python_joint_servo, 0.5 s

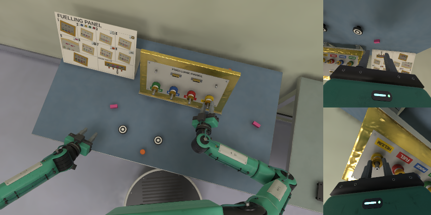R joints 15 41 -53 124 -35 -83 40, 542 -251 181, 90 -32 -31, 7 78 -62, 30. L joints 61 83 -101 131 17 -28 57, 455 314 160, 62 -35 -71, 50 87 1, 44. Torso joints 808. Base. Camera 239 -5 1324, 26 -2 -97, -8 -100 0
right.servo_j([0.264, 0.718, -0.928, 2.161, -0.604, -1.447, 0.704])
right.gripper.move(0.030)
left.servo_j([1.060, 1.454, -1.758, 2.286, 0.298, -0.486, 0.990])
left.gripper.move(0.044)
torso.move(0.808)
base.move(0.000, 0.000, 0.000)

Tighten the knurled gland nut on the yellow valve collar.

right.servo_j([0.049, 0.541, -0.647, 2.165, -0.678, -1.293, 1.548])
right.gripper.move(0.001)
left.servo_j([1.062, 1.455, -1.758, 2.287, 0.301, -0.487, 0.988])
